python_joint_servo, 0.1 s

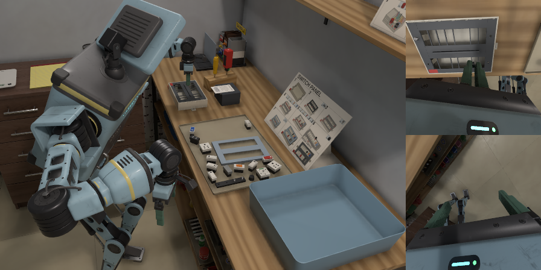R joints 129 72 -91 124 -81 96 -127, 401 -335 193, 0 0 -100, 0 -100 0, 110. L joints 127 119 -95 117 87 -95 12, 235 600 129, 0 1 -100, 25 -97 0, 8. Torso joints 403. Base. Camera 642 -1061 1027, -15 79 -59, 98 21 4
right.servo_j([2.257, 1.257, -1.594, 2.165, -1.408, 1.683, -2.223])
right.gripper.move(0.110)
left.servo_j([2.213, 2.083, -1.653, 2.041, 1.521, -1.664, 0.210])
left.gripper.move(0.008)
torso.move(0.403)
base.move(0.000, 0.000, 0.000)

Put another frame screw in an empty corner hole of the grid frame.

right.servo_j([2.254, 1.256, -1.596, 2.165, -1.411, 1.681, -2.223])
left.servo_j([2.208, 2.169, -1.626, 1.928, 1.494, -1.679, 0.139])
left.gripper.move(0.000)
torso.move(0.404)
